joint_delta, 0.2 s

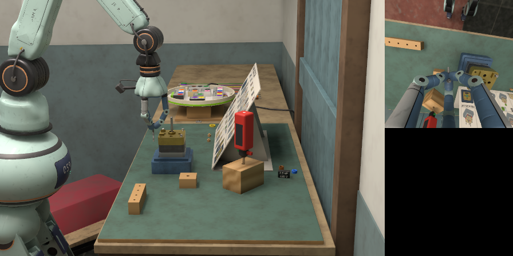R joints 8 11 123 0 40 -76, 378 -53 190, 0 -1 -100, 38 93 -1, 0, tips 0 -8 146, 7 4 145, -7 4 145. Torso joints 306. Base. Camera 614 -1718 693, -7 95 -29, 100 6 -2

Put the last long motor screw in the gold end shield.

R432493490497518540501t500503498i495497497m504498498 B500500500
